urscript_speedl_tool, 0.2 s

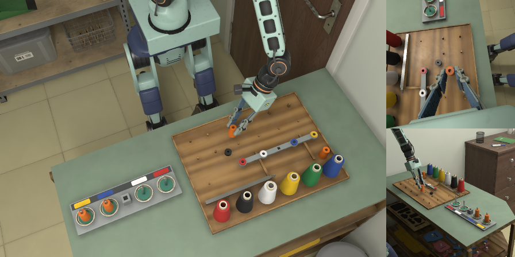R 121 1139 639, -38 89 -24, -54 0 84, 24. Base. Camera 1221, -2 87 48, 100 2 0

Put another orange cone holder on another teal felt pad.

speedl(in_tool([0.203, -0.009, 0.037, 0.00, 0.00, 0.00]), a=5)
rq_move(219)
set_base([0.000, 0.000, 0.00])
